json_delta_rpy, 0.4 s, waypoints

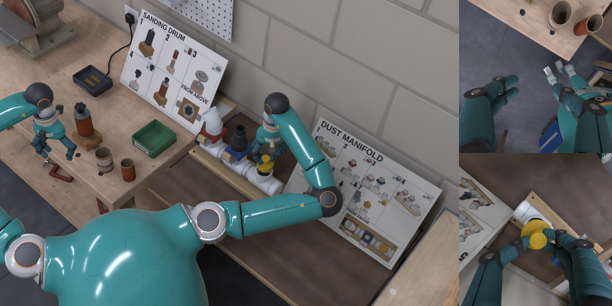R 256 -499 168, 1 2 -100, 28 96 2, 17, tips 0 -15 144, 12 19 146, -12 17 146. L 406 114 234, 0 0 -100, -56 -83 0, 55, tips 0 37 146, 12 -35 146, -12 -36 147. Base. Camera -720 22 1478, 60 -24 -76, -33 -94 4

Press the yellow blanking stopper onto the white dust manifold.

{"right": {"position": {"x": 3.0, "y": -2.2, "z": -13.9}, "rotation": {"roll": 1.6, "pitch": -0.3, "yaw": 0.3}, "grip": 0.01, "thumb": {"thumb_x": 0.0, "thumb_y": 27.9, "thumb_z": -16.0}, "index": {"index_x": 0.0, "index_y": -24.5, "index_z": -10.4}, "middle": {"middle_x": 0.0, "middle_y": -22.4, "middle_z": -10.4}}, "left": {"position": {"x": -0.1, "y": 0.1, "z": 0.1}, "thumb": {"thumb_x": 0.0, "thumb_y": -0.4, "thumb_z": 0.1}, "index": {"index_x": 0.0, "index_y": -0.3, "index_z": 0.0}, "middle": {"middle_x": 0.0, "middle_y": -0.3, "middle_z": 0.0}}}
